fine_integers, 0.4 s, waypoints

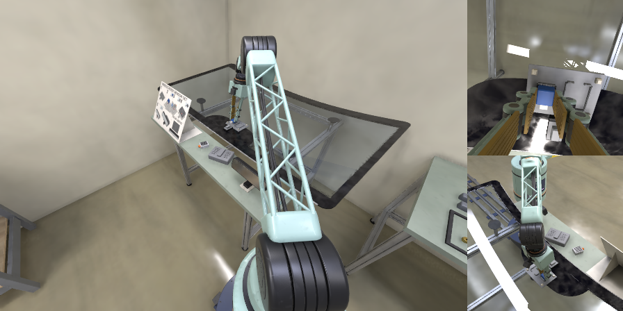R 853 -580 25, 0 21 -98, -100 0 0, 30. Camera 41 155 683, 54 -49 -69, -67 -74 0
85312,-58050,2502,-21065,21091,2248,3046

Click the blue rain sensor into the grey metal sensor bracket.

85334,-58085,1503,-21066,21097,2213,1770
